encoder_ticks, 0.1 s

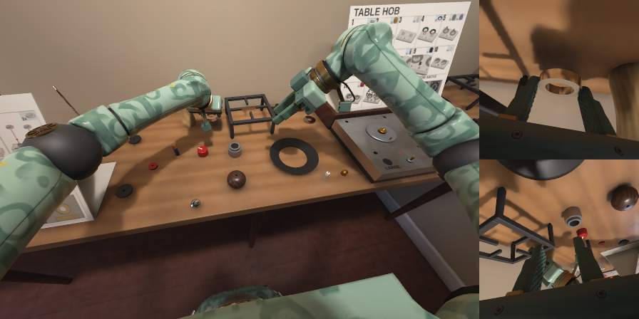R joints 70 48 -42 105 121 -100 9, 534 -183 150, 21 57 -79, -94 35 0, 37. L joints 89 4 -85 54 73 -69 63, 722 7 42, 59 -14 -80, 23 97 0, 52. Torso joints 282. Base. Head -9 51. Camera 165 -13 432, 62 -10 -77, -16 -99 0
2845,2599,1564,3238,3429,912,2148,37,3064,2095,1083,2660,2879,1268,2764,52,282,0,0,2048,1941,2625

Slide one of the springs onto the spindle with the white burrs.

2886,2603,1541,3328,3418,920,2277,37,3108,2102,1079,2678,2929,1231,2773,42,282,0,0,2048,1942,2624
